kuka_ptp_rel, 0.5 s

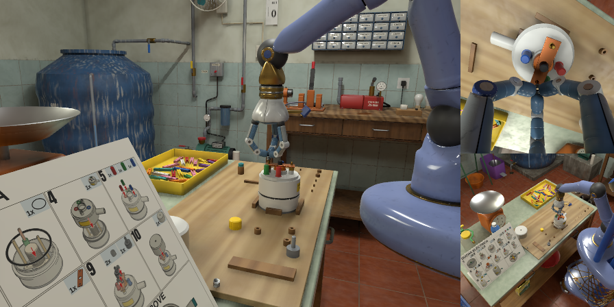R joints -61 22 -40 109 17 56 -91, 431 192 147, 0 0 -100, -24 97 0, 6, tips 0 -11 132, 10 5 132, -10 6 132. Torso joints 489. Base. Camera -24 927 371, 60 -76 -25, -78 -62 1

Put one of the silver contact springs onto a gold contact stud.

PTP_REL {A1 0.52, A2 0.67, A3 0.51, A4 0.59, A5 0.57, A6 -1.16, A7 -0.52}
GRIP(0.0)
